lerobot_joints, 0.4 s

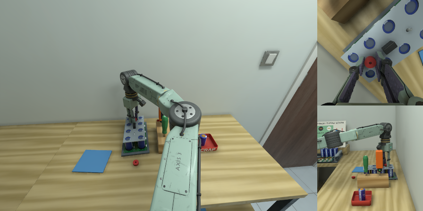R joints 38 104 -91 65 103 -95 -14, 856 -51 98, -1 0 -100, -66 75 0, 26. Torso joints 600. Base. Camera 242 -24 553, 82 -23 -52, -27 -96 0
{"j1.pos": 37.5, "j2.pos": 104.0, "j3.pos": -91.3, "j4.pos": 64.6, "j5.pos": 103.3, "j6.pos": -95.2, "j7.pos": -13.6, "grip.pos": 21, "t1.pos": 599.9, "forward.pos": 0.0, "left.pos": 0.0, "turn_left.pos": 0.0}

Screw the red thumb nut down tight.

{"j1.pos": 37.2, "j2.pos": 105.2, "j3.pos": -93.2, "j4.pos": 64.4, "j5.pos": 105.0, "j6.pos": -93.8, "j7.pos": 34.1, "grip.pos": 14, "t1.pos": 599.7, "forward.pos": 0.0, "left.pos": 0.0, "turn_left.pos": 0.0}
